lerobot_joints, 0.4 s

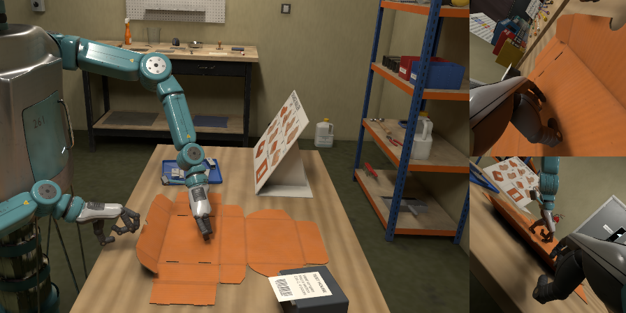R joints -7 26 -55 123 -47 -56 62, 317 -60 36, 40 9 -91, 89 20 41, 26, tips 16 18 106, 16 75 108, 6 43 74. L joints 88 10 -139 71 12 2 73, 514 28 -1, 18 1 -98, -28 96 -4, 26, tips 16 -19 106, 16 -75 108, 6 -44 74. Torso joints 358. Base. Camera 596 -995 657, 0 93 -38, 100 2 4
{"right_j1.pos": -7.4, "right_j2.pos": 26.2, "right_j3.pos": -55.3, "right_j4.pos": 122.8, "right_j5.pos": -46.6, "right_j6.pos": -55.9, "right_j7.pos": 61.5, "right_grip.pos": 27, "right_thumb_x.pos": 16.4, "right_thumb_y.pos": 18.3, "right_thumb_z.pos": 106.2, "right_index_x.pos": 16.2, "right_index_y.pos": 75.2, "right_index_z.pos": 107.9, "right_middle_x.pos": 6.2, "right_middle_y.pos": 43.4, "right_middle_z.pos": 74.3, "left_j1.pos": 87.9, "left_j2.pos": 9.7, "left_j3.pos": -139.3, "left_j4.pos": 70.9, "left_j5.pos": 11.8, "left_j6.pos": 1.6, "left_j7.pos": 72.6, "left_grip.pos": 27, "left_thumb_x.pos": 16.1, "left_thumb_y.pos": -18.7, "left_thumb_z.pos": 106.1, "left_index_x.pos": 16.2, "left_index_y.pos": -75.3, "left_index_z.pos": 107.5, "left_middle_x.pos": 6.2, "left_middle_y.pos": -43.6, "left_middle_z.pos": 74.3, "t1.pos": 357.9, "forward.pos": 0.0, "left.pos": 0.0, "turn_left.pos": 0.0}

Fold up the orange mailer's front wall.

{"right_j1.pos": -5.6, "right_j2.pos": 24.2, "right_j3.pos": -54.8, "right_j4.pos": 118.7, "right_j5.pos": -45.9, "right_j6.pos": -54.8, "right_j7.pos": 62.1, "right_grip.pos": 27, "right_thumb_x.pos": 16.3, "right_thumb_y.pos": 18.2, "right_thumb_z.pos": 106.2, "right_index_x.pos": 15.7, "right_index_y.pos": 75.3, "right_index_z.pos": 107.9, "right_middle_x.pos": 6.3, "right_middle_y.pos": 43.5, "right_middle_z.pos": 74.5, "left_j1.pos": 85.4, "left_j2.pos": 10.3, "left_j3.pos": -137.6, "left_j4.pos": 69.0, "left_j5.pos": 10.8, "left_j6.pos": 2.4, "left_j7.pos": 71.4, "left_grip.pos": 30, "left_thumb_x.pos": 18.1, "left_thumb_y.pos": -15.8, "left_thumb_z.pos": 108.1, "left_index_x.pos": 16.2, "left_index_y.pos": -76.3, "left_index_z.pos": 107.5, "left_middle_x.pos": 6.0, "left_middle_y.pos": -43.6, "left_middle_z.pos": 74.8, "t1.pos": 357.1, "forward.pos": 0.0, "left.pos": 0.1, "turn_left.pos": 0.0}
